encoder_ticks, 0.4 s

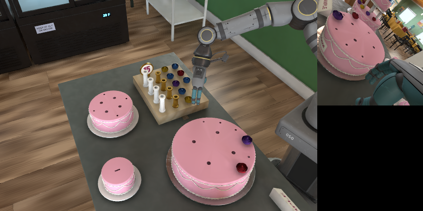R joints -71 -57 -113 90 -15 60 -81, 337 -339 887, 0 1 -100, 85 53 0, 39, tips 12 14 104, 20 65 105, 6 65 106. Torso joints 502. Base. Camera 885 158 1571, -42 -57 -70, -79 61 -2
1241,1405,761,3069,1878,2731,1125,39,12,14,104,20,65,105,6,65,106,502,0,0,2048

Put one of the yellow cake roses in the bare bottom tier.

1191,1293,703,2888,1834,2793,1061,39,12,14,104,20,64,105,6,65,106,502,0,0,2048
